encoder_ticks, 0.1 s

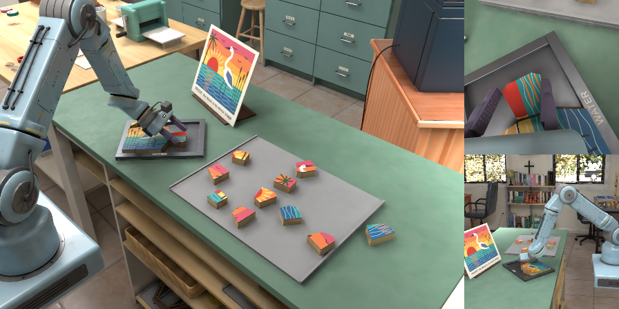R joints -26 47 0 111 -92 61 -44, 563 77 34, 37 -67 -64, -88 -48 0, 61. Torso joints 463. Base. Camera -91 -781 754, 58 56 -59, 69 -73 -1
1758,2582,2050,3314,997,2748,1544,61,463,0,0,2048

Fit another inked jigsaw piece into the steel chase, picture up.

1758,2577,2050,3317,998,2748,1541,61,463,0,0,2048
